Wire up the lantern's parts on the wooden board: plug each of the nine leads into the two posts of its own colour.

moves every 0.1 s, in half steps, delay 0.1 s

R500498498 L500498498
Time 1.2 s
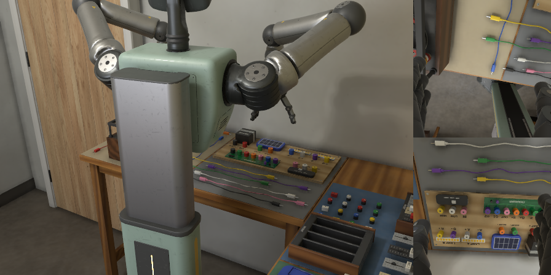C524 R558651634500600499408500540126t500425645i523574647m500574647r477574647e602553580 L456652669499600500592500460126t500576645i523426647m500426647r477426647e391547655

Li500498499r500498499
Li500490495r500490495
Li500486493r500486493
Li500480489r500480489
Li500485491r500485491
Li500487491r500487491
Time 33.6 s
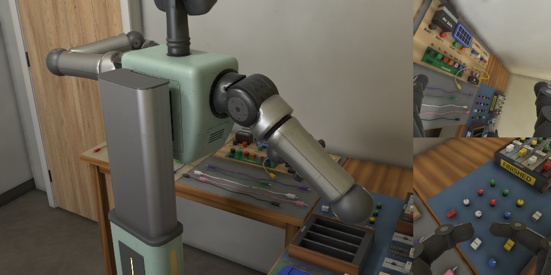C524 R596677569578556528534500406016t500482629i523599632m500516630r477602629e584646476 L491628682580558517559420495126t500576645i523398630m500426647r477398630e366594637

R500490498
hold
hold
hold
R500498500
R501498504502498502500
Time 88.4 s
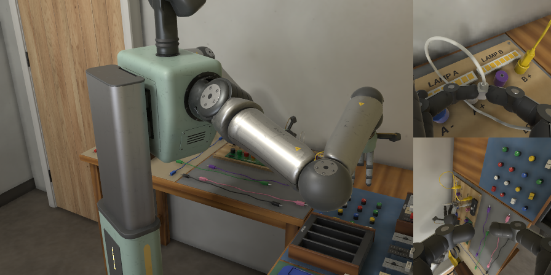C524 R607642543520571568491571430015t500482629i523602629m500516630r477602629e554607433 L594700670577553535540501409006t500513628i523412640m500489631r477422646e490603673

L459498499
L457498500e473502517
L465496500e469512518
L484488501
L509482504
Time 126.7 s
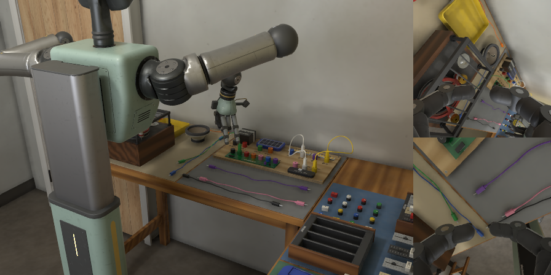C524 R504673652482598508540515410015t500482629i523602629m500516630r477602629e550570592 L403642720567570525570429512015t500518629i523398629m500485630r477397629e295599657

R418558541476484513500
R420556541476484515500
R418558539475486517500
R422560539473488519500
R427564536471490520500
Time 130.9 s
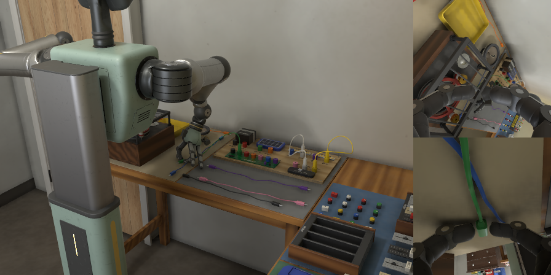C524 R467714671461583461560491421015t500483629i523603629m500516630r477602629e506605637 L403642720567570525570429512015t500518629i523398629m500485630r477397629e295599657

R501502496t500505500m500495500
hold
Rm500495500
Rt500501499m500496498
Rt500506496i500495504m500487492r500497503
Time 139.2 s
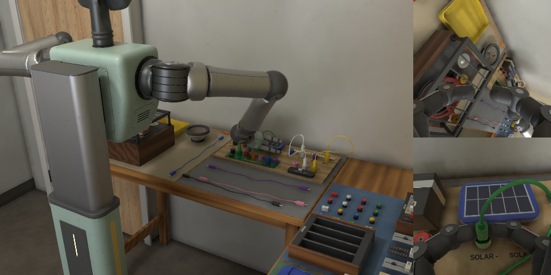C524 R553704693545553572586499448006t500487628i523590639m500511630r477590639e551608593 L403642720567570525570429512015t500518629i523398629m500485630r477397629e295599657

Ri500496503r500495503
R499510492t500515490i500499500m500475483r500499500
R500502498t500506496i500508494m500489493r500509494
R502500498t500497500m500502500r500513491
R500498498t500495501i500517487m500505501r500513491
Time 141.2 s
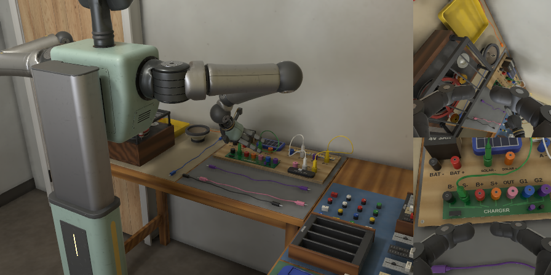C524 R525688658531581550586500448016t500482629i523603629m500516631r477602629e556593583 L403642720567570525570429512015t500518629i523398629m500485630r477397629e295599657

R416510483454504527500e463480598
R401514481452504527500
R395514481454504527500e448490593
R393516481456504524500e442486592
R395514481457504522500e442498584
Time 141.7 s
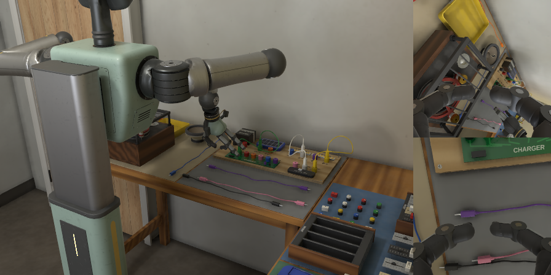C524 R500692653510599512584498446016t500482629i523603629m500516631r477602629e544589607 L403642720567570525570429512015t500518629i523398629m500485630r477397629e295600657

R395516481458504524500e437500577
R397518480456502524500e434508575
R401518481454502525500e431530567
R403522483454504525500e426540562
R418538484455502522500e419542557
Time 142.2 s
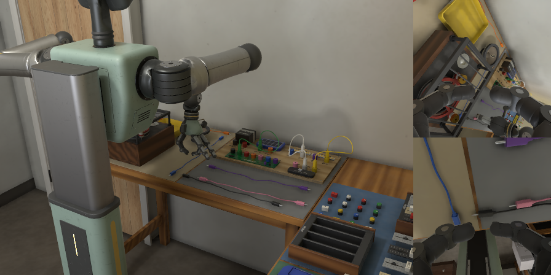C524 R471696647488595470583493445016t500482629i523603629m500516631r477602629e526594626 L403642720567570525570429512015t500518629i523398629m500485630r477397629e295599657

R441550488463502519500e423546547 Le500498502
R466548492478502512500
R489538494
R501526494
R502506498
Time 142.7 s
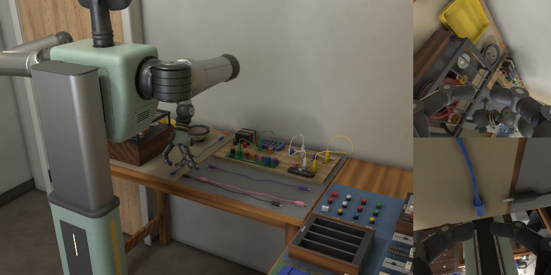C524 R460708645477583450583490446016t500482629i523603629m500516631r477602629e514604633 L403642720567570525570429512015t500518629i523398629m500485630r477397629e295599657

hold
hold
hold
R500502498500498502500
R497506496500496502500
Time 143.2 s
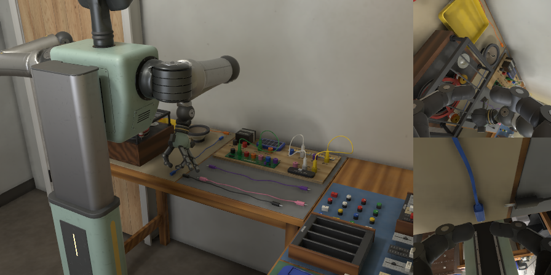C524 R460708645477584450583490446016t500482629i523603629m500516631r477602629e514604633 L403642720567570525570429512015t500518629i523398629m500485630r477397629e295599657

R493508497500494502500
R496508499
R500510498500498500500
R501510496
R501510496
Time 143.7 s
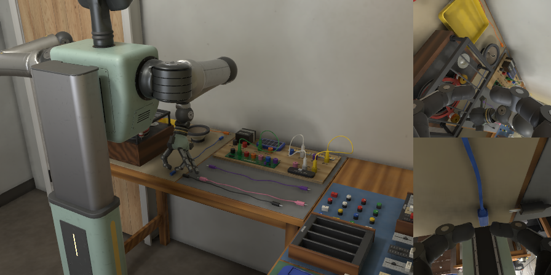C524 R459711645478583449585491449016t500482629i523603629m500516631r477602629e511605634 L403642720567570525570429512015t500518629i523398629m500485630r477397629e295599657

R502510498
R500510498
R500510498
R500510498
R502498498
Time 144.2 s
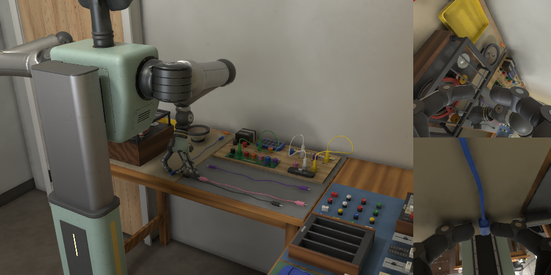C524 R459714645478583449585491449016t500483629i523603629m500516631r477602629e510607634 L403642720567570525570429512015t500518629i523398629m500485630r477397629e295599657

hold
hold
hold
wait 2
R501500496t500501500m500499500
R501502496t500504500m500495500
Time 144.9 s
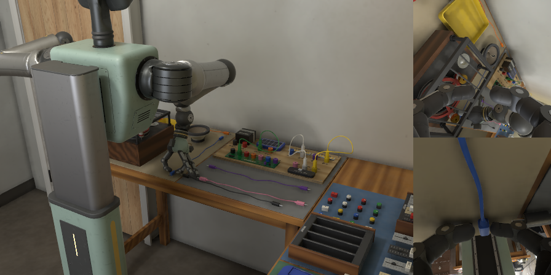C524 R459713645478583449585491449016t500483629i523603629m500516631r477602629e511607634 L403642720567570525570429512015t500518629i523398629m500485630r477397629e295599657

Rt500505500
Rm500495500
Rt500504500m500499500
Rt500501498i500499501m500495497
Rt500507495i500495504m500486491r500497503
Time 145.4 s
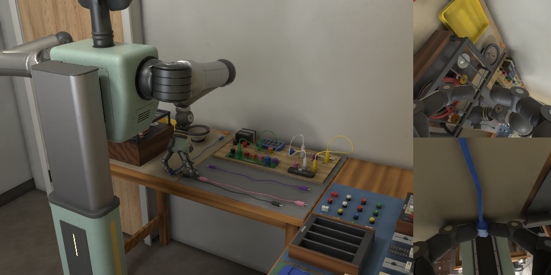C524 R459714645478583449585491449009t500486629i523603629m500513631r477602629e511607634 L403642720567570525570429512015t500518629i523398629m500485630r477397629e295599657

Rt500512492i500494505m500478485r500494505
Ri500494505r500494505
Rt500509495i500494505m500483489r500494505
R500496498t500511493i500494505m500480486r500494505
R500484502t500512492i500494505m500478484r500494505
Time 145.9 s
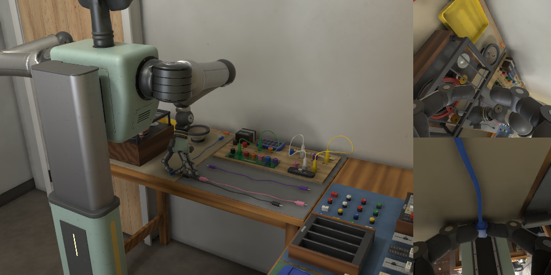C524 R459714645479583449585490449007t500487628i523600632m500511630r477596635e510607634 L403642720567570525570429512015t500518629i523398629m500485630r477397629e295599657

R503464506i500494505r500494504
R508436509502500500500t500513493i500493505m500478485
R511412514504500499500t500509495i500493505m500483490r500498501
R511400516506502497500t500507497i500493504m500487493e518420499
R513396518507502495500t500508496i500495503m500485491e513408496
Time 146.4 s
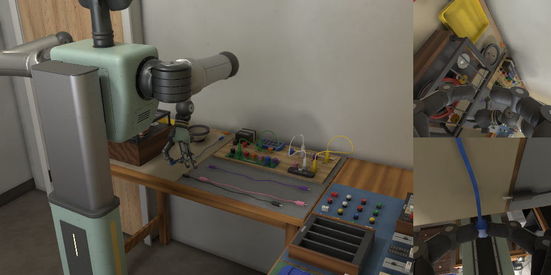C524 R461698648479585451585491448006t500487628i523590639m500511631r477585643e515593633 L403642720567570525570429512015t500518629i523398629m500485630r477397629e295599657

R513396518511502494500t500510495i500496502m500482489e514414487
R515398518513502494500t500511493i500495502m500480486e513412481
R516398519515504493500t500512492i500496502m500478484r500505497e504406479
R516398519515504491500t500509495i500495502m500483489r500504497
R516400519515504491500t500506497i500494503m500488493r500503498
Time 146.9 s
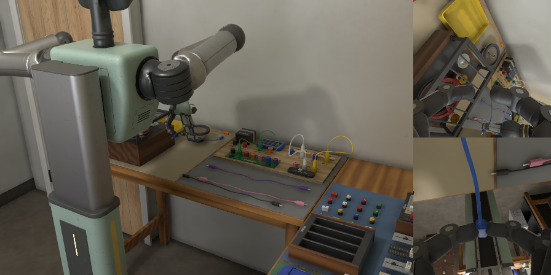C524 R465670655484591462583492445006t500487628i523582643m500511631r477585643e519569627 L403642720567570525570429512015t500518629i523398629m500485630r477397629e295599657

R516400521515504491500i500495502r500502498e492412469
R516398519515504493500e487408464
R516400519515502493500r500504497
R518400519517502493500
R518398519517504491500e476422458
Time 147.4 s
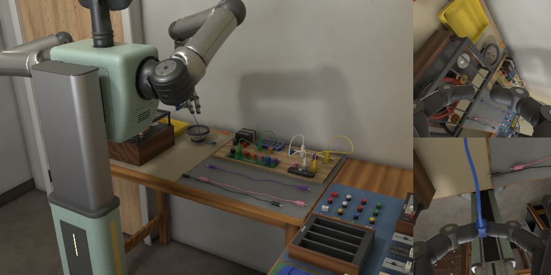C524 R469643661490597476581494441006t500487628i523577645m500511631r477583644e518547617 L403642720567570525570429512015t500518629i523398629m500485630r477397629e295599657

R516400519515504491500e469422455
R516398519517504493500e472436458
R516400519517504493500e469440455
R518402519517504493500e459436453
R515412516515504493500
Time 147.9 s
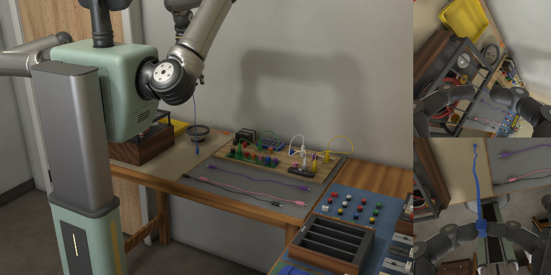C524 R474616668497600492578498437006t500487628i523577645m500511631r477583644e510528604 L403642720567570525570429512015t500518629i523398629m500485630r477397629e295599657

R513420514513504494500
R510444510508502497500
R507464507506500497500
R504484501
hold
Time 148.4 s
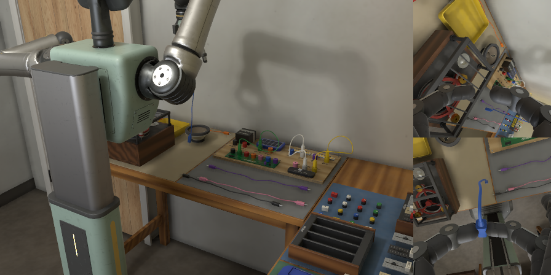C524 R477600672501600501577500436006t500487628i523577645m500511631r477583644e505522598 L403642720567570525570429512015t500518629i523398629m500485630r477397629e295599657

hold
hold
hold
R501500496
R501500494
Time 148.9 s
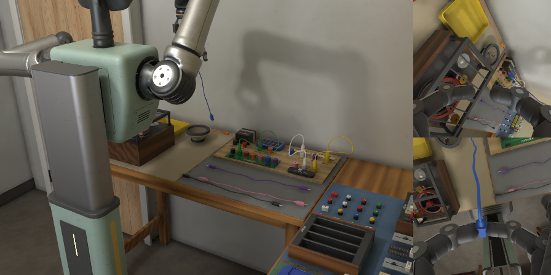C524 R477600672501600501577500436006t500487628i523577645m500511631r477583644e505522598 L403642720567570525570429512015t500518629i523398629m500485630r477397629e295599657

hold
R501498496
hold
hold
hold
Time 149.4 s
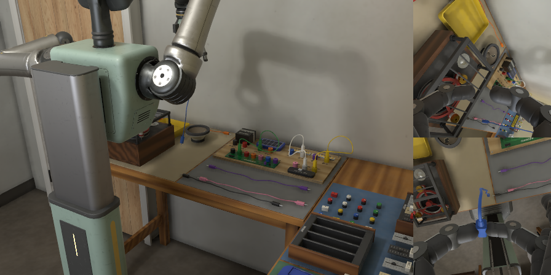C524 R477600671501600501577500436006t500487628i523577645m500511631r477583644e505522598 L403642720567570525570429512015t500518629i523398629m500485630r477397629e295599657

Ri500501500m500487492r500506496
R503500493
R511502480498500500500
R519504460498498502500
R533508435496494503500
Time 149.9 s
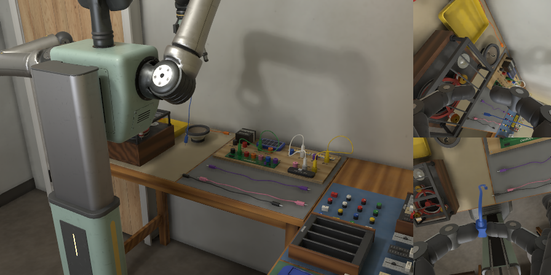C524 R478601669501600500577499436006t500487628i523578645m500511631r477584643e508522595 L403642720567570525570429512015t500518629i523398629m500485630r477397629e295599657

R545514414492492503500
R550522406491490506500
R548532408491490506500
R546548416491490504500t500507497m500485490
R540566428492490503500t500506497i500499500m500487491r500504497e552528464
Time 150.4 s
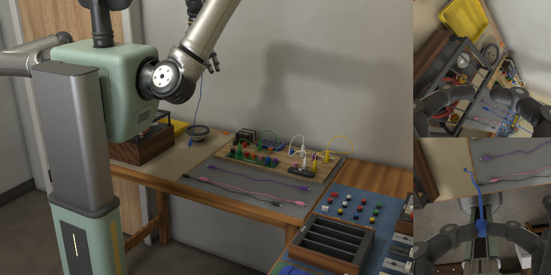C524 R490607646497600494582499443006t500487628i523578645m500511631r477584643e526526580 L403642719567570525570429512015t500518629i523398629m500485630r477397629e295599657

R530584442493490505500e547536481
R524596455493490505500e545544500
R526600467493492505500i500501500e539546515
R532600476492494503500t500507497m500485490
R543598488496494501500t500509496m500483488
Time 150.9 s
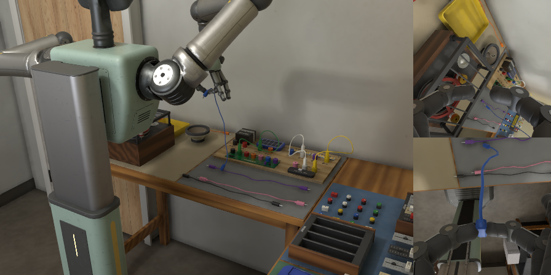C524 R498632634493599486587499450006t500487629i523578645m500511631r477583644e537537580 L403642720567570525570429512015t500518629i523398629m500485630r477397629e295599657

R555592500502496498500t500510495m500481486
R568578514507500493500t500512493m500479484e535558516
R576566525510504488500t500513492m500477482
R581562530512506486500m500476481
R583558534514506485500e526554507
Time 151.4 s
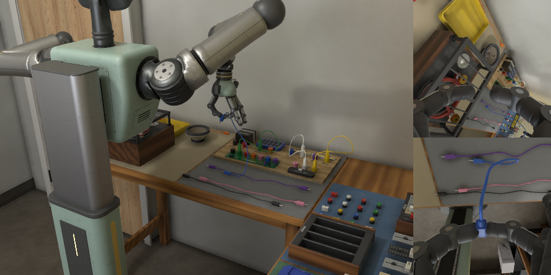C524 R515655637498599490587496450006t500487629i523578645m500511631r477583644e545551584 L403642720567570525570429512015t500518629i523398629m500485630r477397629e295599657

R582556536514506485500e525554506
R581556534514506485500e523556504
R582554536516506485500e523556502
R577556535519508482500e518552501
R569554534528510475500e519556494
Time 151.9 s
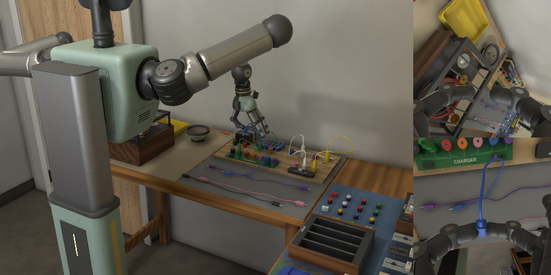C524 R538671648511599501583492445006t500487629i523578645m500511631r477583644e552566585 L403642720567570525570429512015t500518629i523398629m500485630r477397629e295599657

R557550532535512467500e524568485
R544542529542516464500e520568486
R531540527550518460500e515570491
R527538528554516460500e511576494
R528536530552514464500e508572499
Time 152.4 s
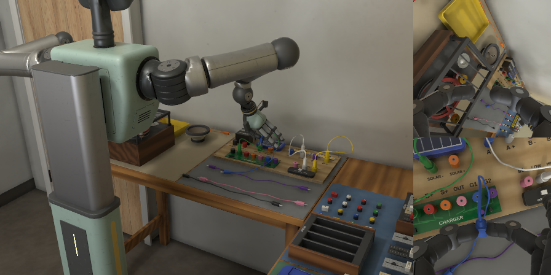C524 R551684656543585531571489431006t500487629i523578645m500511631r477583644e556585582 L403642720567570525570429512015t500518629i523398629m500485630r477397629e295599657

R530536529549512469500e506572491
R529530527542510474500e500552498
R524522518529506482500e495526505
R517510513518502489500e496508509
R507500507e497500507
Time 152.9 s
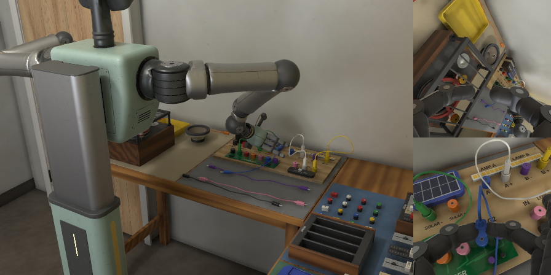C524 R560693663564558551563499422006t500487629i523578645m500511631r477583644e557596582 L403642720567570525570429512015t500518629i523398629m500485630r477397629e295599657

R500498502504500499500t500512493m500478483e499498506
Rt500508496i500499500m500483488r500504497
Rt500505498i500498500m500487491
Rr500505497
hold
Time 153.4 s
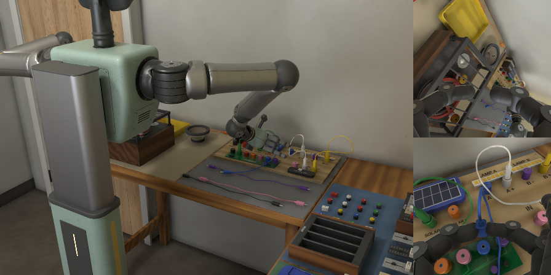C524 R560693664565555552563500422006t500487629i523576646m500511631r477583644e556596582 L403642720567570525570429512015t500518629i523398629m500485630r477397629e295599657

R500498500i500501500
hold
hold
R497500496
R490514492501500496500t500507496i500501500m500484489r500502498
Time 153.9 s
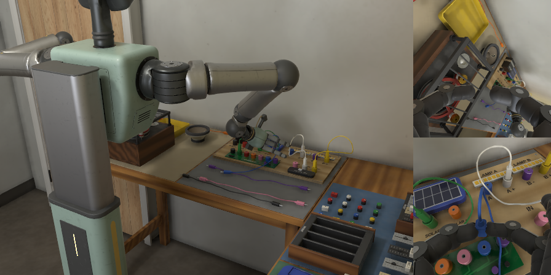C524 R560693664565555553563500422006t500487629i523577646m500511631r477586642e556596582 L403642720567570525570429512015t500518629i523398629m500485630r477397629e295599657

R485526486503500493500t500508496m500484488
R488528490503500495500
R495522495
R499524496
R502526498
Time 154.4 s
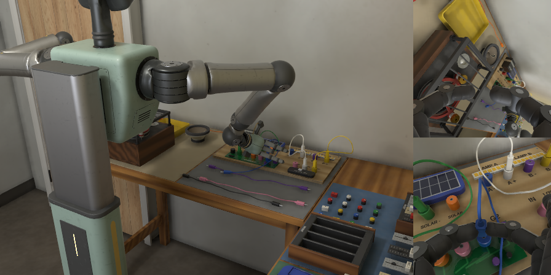C524 R558700663566552553563499422006t500487629i523578645m500511631r477584643e554598589 L403642720567570525570429512015t500518629i523398629m500485630r477397629e295599657

R500518498
R499512496500500500500t500510495i500500499m500481487
Rt500512493m500478484
Rt500514492m500476481
Rt500516490m500474478
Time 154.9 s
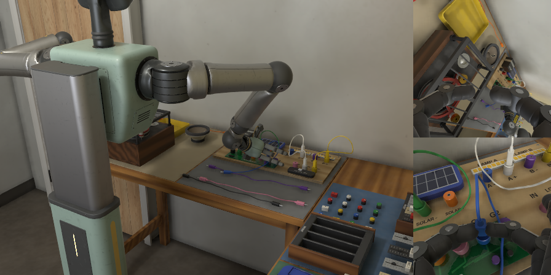C524 R558701663567552553563499422006t500487629i523578645m500511630r477583643e553599590 L403642720567570525570429512015t500518629i523398629m500485630r477397629e295599657

Rt500517489m500471476
Rt500512493m500479485r500504498
R500500498t500503498m500494497r500501499
R502498500t500499500m500500501r500499500
R507498503m500501500r500499501
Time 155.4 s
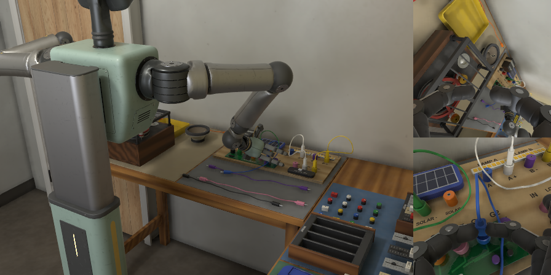C524 R558701663567552553563499422007t500486628i523578645m500511631r477584643e553599590 L403642720567570525570429512015t500518629i523398629m500485630r477397629e295599657

R509498502t500498500
R506498501m500501499
Rt500498500i500504498m500502500r500502499
Rt500498500m500502500r500503498
Rm500502500
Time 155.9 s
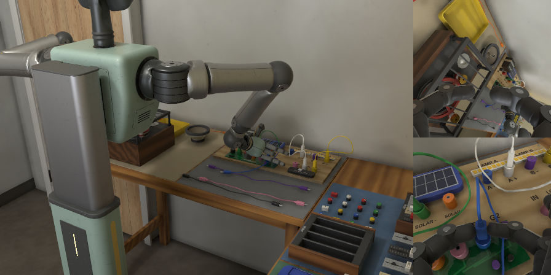C524 R559701664567552553563499422012t500484629i523580643m500514630r477586642e553599590 L403642720567570525570429512015t500518629i523398629m500485630r477397629e295599657

Rt500503500i500522486m500498500r500517487
R500500498t500505500m500495500
R500502498r500515488
R499504496t500501500m500498499
R499508496t500507495i500498501m500486491r500500499
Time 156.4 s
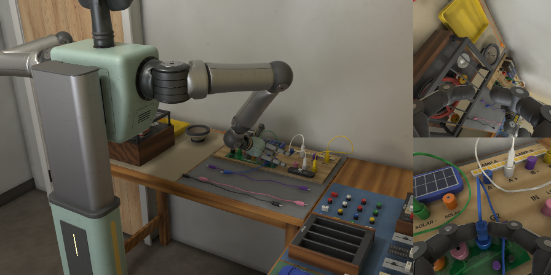C524 R559701664567552553563499422008t500486629i523602630m500512631r477601630e553599591 L403642720567570525570429512015t500518629i523398629m500485630r477397629e295599657

R499518494t500515490i500495504m500476482r500494505
R497524492t500518487i500494505m500472477
R494528491i500494505m500472478r500494505
R497524494t500518487i500494505m500471478r500494505
Rt500518488i500493505r500493505
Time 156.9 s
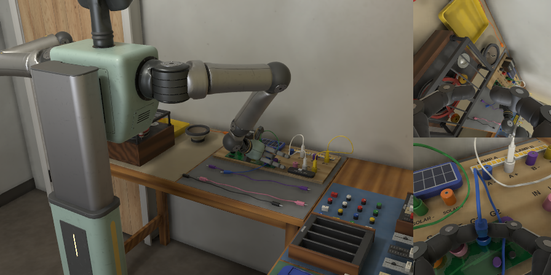C524 R558704663567551554563500422006t500487627i523594636m500512629r477595636e552600593 L403642719567570525570429512015t500518629i523398629m500485630r477397629e295599657

Ri500493504r500493504
hold
Ri500494503m500471477r500494503
R499508494t500512492i500497502m500479486r500497502
R499502496t500503499i500501500m500494498r500499501
R498498498t500499500i500503498m500499500r500501500
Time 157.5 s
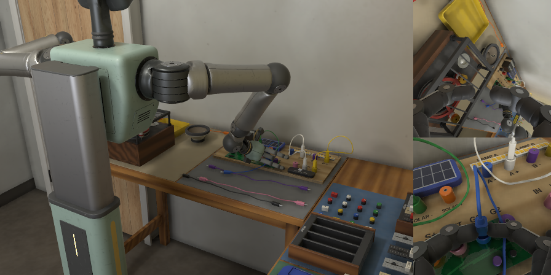C524 R558705663567552553563499422006t500487628i523585642m500511630r477587641e552601593 L403642720567570525570429512015t500518629i523398629m500485630r477397629e295599657

Rm500501500r500502499
R495498495t500499500
R485490484t500499500m500501500
R469482473500500502500t500497499m500502499
R448476459499500504500t500497500i500503498r500503498
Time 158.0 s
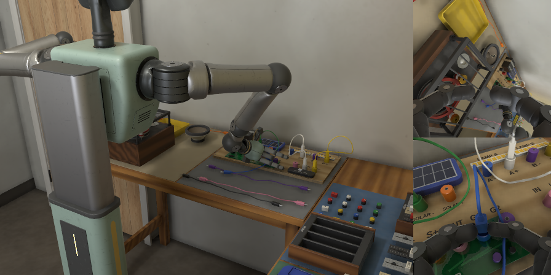C524 R556704662566552553563499422010t500486628i523588640m500513630r477589640e553600591 L403642720567570525570429512015t500518629i523398629m500485630r477397629e295599657

R438478452494502513500i500508495m500502500r500508494
R453484466491504526500i500509494r500510492e522548407
R476490482488506535500t500499501i500509493r500510493e514546420
R484492489486506537500i500507494r500507495e506528452
R478490490484510546500i500506496r500504497e503506481
